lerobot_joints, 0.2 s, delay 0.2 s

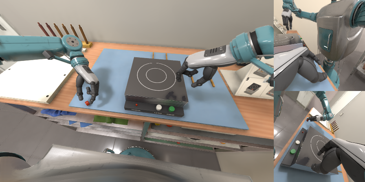R joints 114 61 -84 130 101 -62 3, 405 -141 141, 5 -2 -100, 38 93 0, 21, tips 15 22 124, 15 72 125, 6 43 75. L joints 112 56 -116 100 148 -89 -53, 329 243 59, -69 13 -71, 19 98 -1, 19, tips 15 -23 124, 15 -71 125, 7 -44 74. Torso joints 237. Base. Camera 169 9 390, 57 7 -82, 13 -99 0
{"right_j1.pos": 113.8, "right_j2.pos": 60.7, "right_j3.pos": -84.2, "right_j4.pos": 130.1, "right_j5.pos": 101.3, "right_j6.pos": -61.9, "right_j7.pos": 2.9, "right_grip.pos": 21, "right_thumb_x.pos": 15.2, "right_thumb_y.pos": 22.1, "right_thumb_z.pos": 124.2, "right_index_x.pos": 15.3, "right_index_y.pos": 72.1, "right_index_z.pos": 125.1, "right_middle_x.pos": 6.2, "right_middle_y.pos": 43.3, "right_middle_z.pos": 74.6, "left_j1.pos": 112.1, "left_j2.pos": 55.7, "left_j3.pos": -116.3, "left_j4.pos": 99.9, "left_j5.pos": 147.6, "left_j6.pos": -89.3, "left_j7.pos": -52.6, "left_grip.pos": 20, "left_thumb_x.pos": 15.3, "left_thumb_y.pos": -23.2, "left_thumb_z.pos": 124.0, "left_index_x.pos": 15.3, "left_index_y.pos": -71.1, "left_index_z.pos": 125.4, "left_middle_x.pos": 6.5, "left_middle_y.pos": -43.7, "left_middle_z.pos": 73.7, "t1.pos": 236.7, "forward.pos": 0.0, "left.pos": 0.0, "turn_left.pos": 0.0}

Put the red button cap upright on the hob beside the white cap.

{"right_j1.pos": 113.4, "right_j2.pos": 60.8, "right_j3.pos": -84.4, "right_j4.pos": 130.1, "right_j5.pos": 101.0, "right_j6.pos": -61.7, "right_j7.pos": 2.7, "right_grip.pos": 22, "right_thumb_x.pos": 15.2, "right_thumb_y.pos": 21.4, "right_thumb_z.pos": 124.7, "right_index_x.pos": 14.4, "right_index_y.pos": 72.0, "right_index_z.pos": 125.4, "right_middle_x.pos": 6.2, "right_middle_y.pos": 44.1, "right_middle_z.pos": 74.2, "left_j1.pos": 110.0, "left_j2.pos": 44.9, "left_j3.pos": -115.5, "left_j4.pos": 94.8, "left_j5.pos": 144.6, "left_j6.pos": -97.9, "left_j7.pos": -61.1, "left_grip.pos": 20, "left_thumb_x.pos": 15.5, "left_thumb_y.pos": -23.4, "left_thumb_z.pos": 124.0, "left_index_x.pos": 15.0, "left_index_y.pos": -71.1, "left_index_z.pos": 125.4, "left_middle_x.pos": 6.5, "left_middle_y.pos": -43.7, "left_middle_z.pos": 73.8, "t1.pos": 238.8, "forward.pos": 0.0, "left.pos": -0.1, "turn_left.pos": 0.0}
